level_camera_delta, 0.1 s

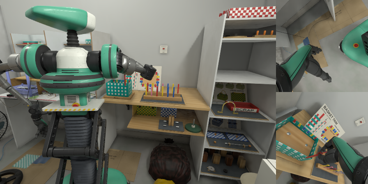R -118 233 1314, 20 98 1, 27 -7 96, 0, tips 15 39 124, 16 56 125, 6 45 63, -10 43 56, -22 42 51. L -722 642 934, 0 87 -50, 2 -50 -86, 96, tips 15 12 123, 21 -106 124, 4 -106 125, -13 -107 122, -28 -104 102. Base. Camera 1281, 0 30 95, 100 0 0

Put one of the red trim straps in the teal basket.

R500527498t501510497i501490497m500500500r500500500l500500500 L500500500
